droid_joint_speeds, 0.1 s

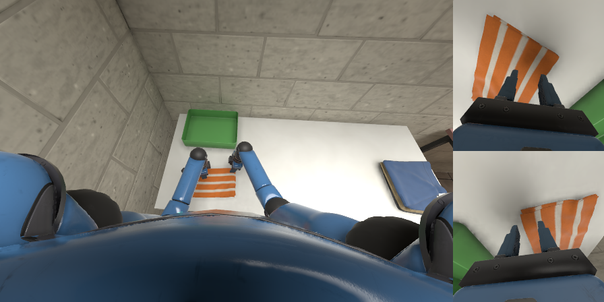R joints -23 12 70 13 -80 -72, 456 1 57, -5 22 -97, -100 -6 4, 39. L joints -10 -4 93 -1 -90 -60, 401 167 71, -1 3 -100, 94 35 0, 44. Torso joints 837. Base. Head 5 62. Camera 94 5 944, 47 4 -88, 9 -100 0

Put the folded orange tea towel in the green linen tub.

[-0.24, 0.25, -0.37, -0.41, -0.10, 0.25, 0.55, 0.34, 0.30, -0.46, 0.09, 0.04, -0.93, 0.54, 0.000, 0.000, 0.000, 0.00, 0.00, 0.00]
